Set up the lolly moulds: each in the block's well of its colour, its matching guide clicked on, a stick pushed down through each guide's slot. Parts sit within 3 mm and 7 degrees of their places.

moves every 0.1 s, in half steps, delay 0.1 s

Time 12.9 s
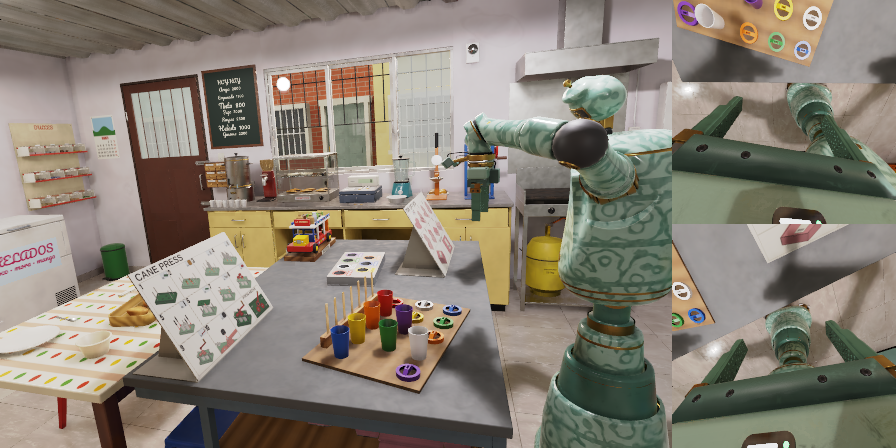C512 R623568604499600500549500587110e675511655 L594561513501600499549500587110e617513446

hold
R500506500 L500504500e496512500
R500520500e498512500 L500518500e490534502
R500536500e496524502 L500536502e486554502
R498546502e494536506 L500548502e484566502
R500546502e494538506 L500548500e486566500
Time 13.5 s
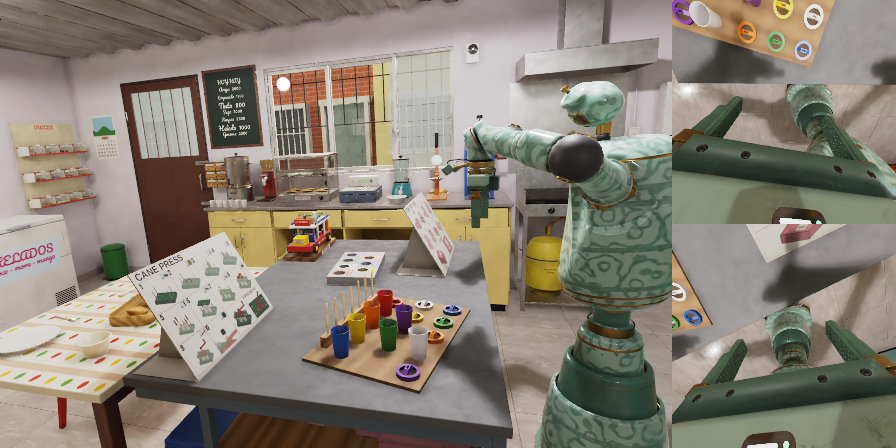C512 R623574604499600501549500587110e674514656 L594567514501600499549500587110e615519446

R502544500e492538506 L500546500e488562500
R502536498e494534506 L502538500e488556502
R502532500e494530506 L502532500e490552502
R502532500e494530506 L502532498e490554502
R502524500e496526504 L502524498e488552504
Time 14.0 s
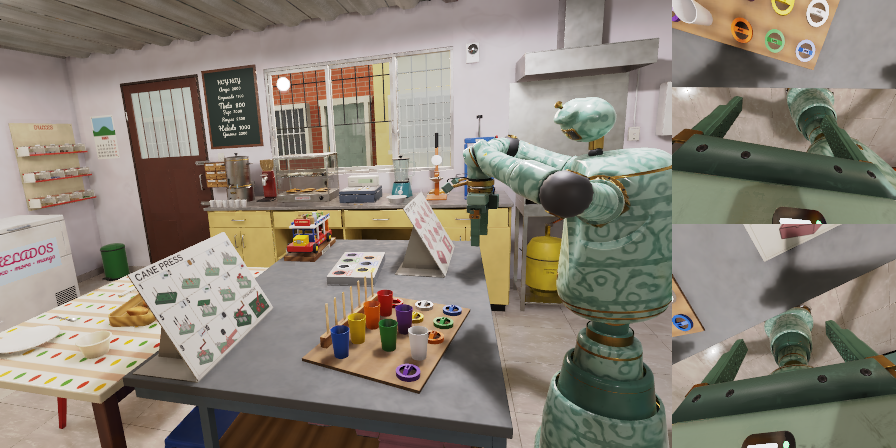C512 R623585605499600501549500587110e672524658 L594578514500600499549500587110e612536446

R502508498e498514502 L502508498e490536504
hold
hold
R502500500
hold
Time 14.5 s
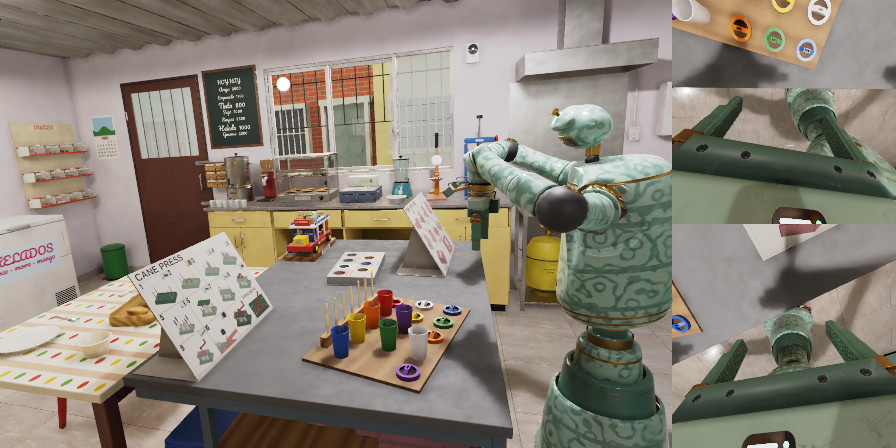C512 R624587604499600501549500587110e672527658 L595580513500600499549500587110e610544446

hold
R502500498
R504500492496502500500 L502500500
R504500484492504500500e504498502
R507502478488508500500e506492500
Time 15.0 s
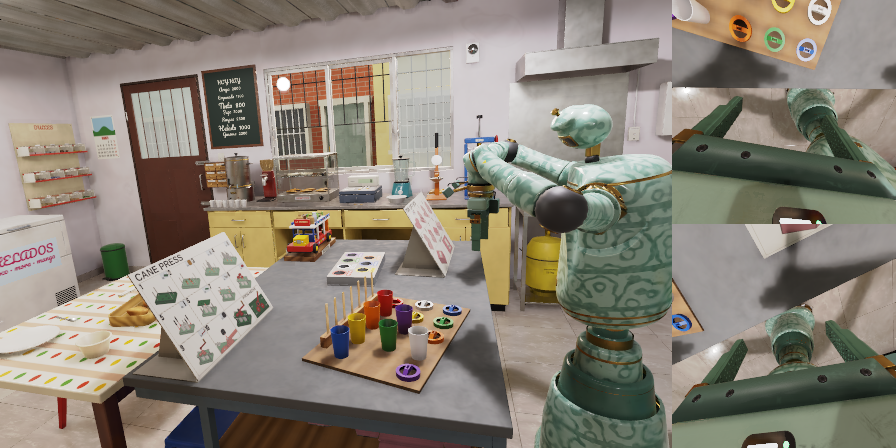C512 R624587603499600498550502587110e672528658 L595580513501600499549500587110e610544446

R509500470484510498500e504498502
R509498464480512497500e504498502
R511498456476516497500e506498504
R513494448470520495500e506498504
R514488442466526491500e506498504
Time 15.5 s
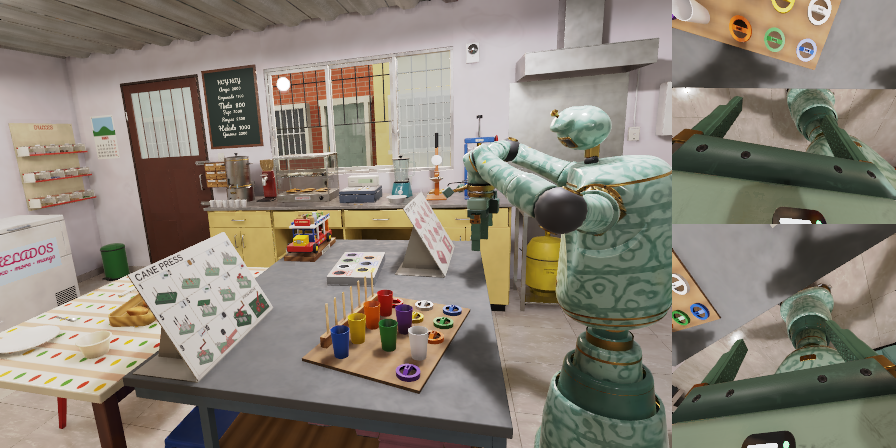C512 R626587593500598480560516578110e673526659 L594580513500600499549500587110e610544446

R512482436464530489500e506498504
R512476432460534487500e510496506
R510470430454540483500e512494506
R504460428453546479500e512496508
R496450432451552473500e512496508
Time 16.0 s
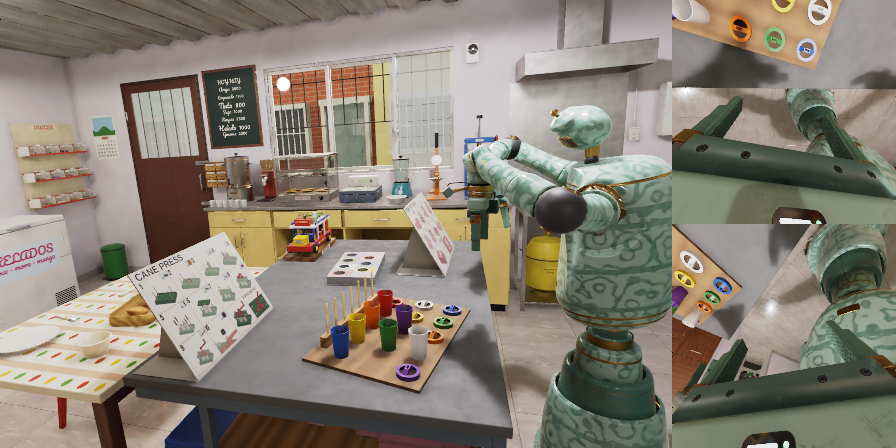C512 R629581575500584445584530545110e675525660 L594580513501600499549500587110e610544446

R488442438447558468500e514496508
R476434445443564462500e516498512
R461428459441568456500e514498510
R449424477439572452500e514500510
R434422498437576448500e516504514
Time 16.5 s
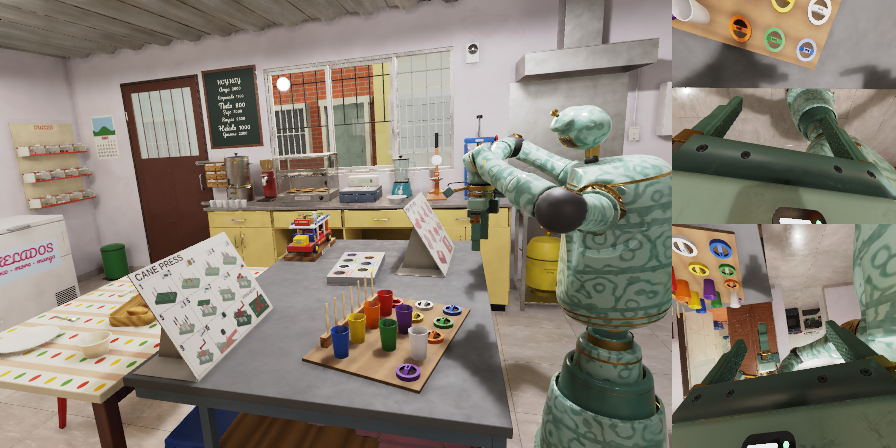C512 R622564560480549415598502478110e678523661 L595580513501600499549500587110e610544446

R421424520434578444500e514510516
R413428543428580442500
R410438567426582440500
R413450590424580438500e518508517
R421466608420580438500e515516518
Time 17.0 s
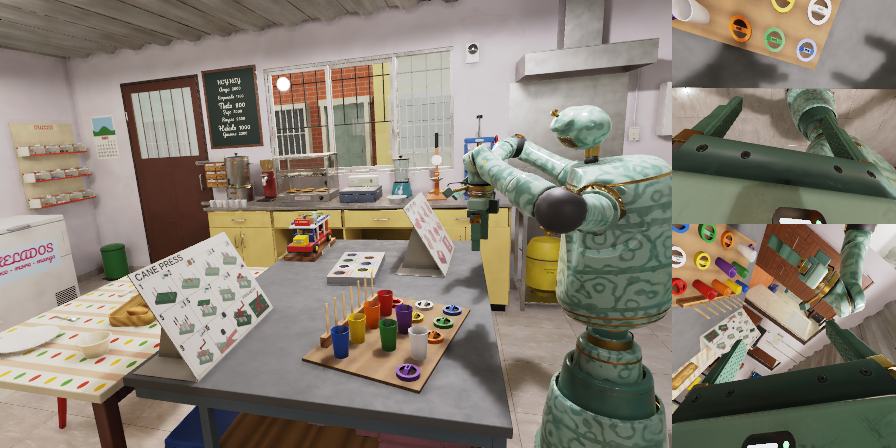C512 R600545571435518426543429445110e683524665 L594580513501600499549500587110e610544446

R432488622420580436500e515520520
R450508627420580438500e515518518
R470526627422578440500e518514517
R490542622426576442500e518514517
R511556614430576442500e516514514
